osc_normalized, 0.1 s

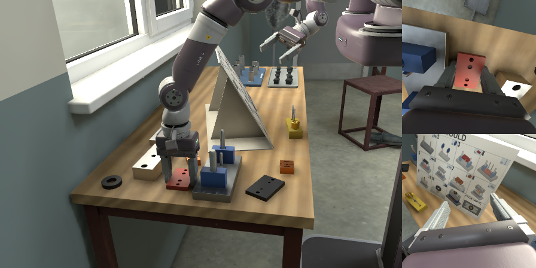R 348 -223 201, 68 59 -44, 73 -62 30, 94. L 526 374 14, 0 0 -100, 100 1 0, 56. Base. Camera 261 1078 471, 26 -87 -41, -97 -26 -6

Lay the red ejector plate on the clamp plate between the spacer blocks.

[0.000, 0.000, 0.000, 0.000, 0.000, 0.000, -1.00, 0.002, 0.000, 0.045, 0.000, 0.000, 0.000, 0.04, 0.000, 0.000, 0.000]
